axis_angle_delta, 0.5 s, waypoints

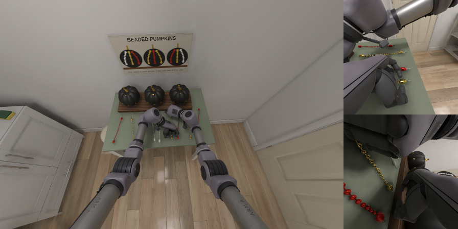R 691 -3 847, 68 2 -73, 13 98 15, 11, tips 16 28 109, 23 65 109, 5 44 75, -11 40 66, -27 38 60. L 488 4 826, -48 -3 -87, -27 96 11, 11, tips 16 -28 109, 23 -65 109, 5 -44 75, -11 -40 66, -27 -38 60. Base. Head 0 60. Camera 227 0 1592, 50 0 -87, 0 -100 0

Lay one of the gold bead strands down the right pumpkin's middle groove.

right position: 0.0 0.0 0.0; gripper: 1.1; thumb: 0.0 0.0 0.0; index: 0.0 0.1 0.0; middle: 0.0 0.0 0.0; ring: 0.0 0.0 0.0; little: 0.0 0.0 0.0
left position: -0.1 0.6 -0.5; gripper: 1.1; thumb: 0.0 0.0 0.0; index: 0.0 0.0 0.0; middle: 0.0 0.0 0.0; ring: 0.0 0.0 0.0; little: 0.0 0.0 0.0
base: 0.0 0.0 0.0
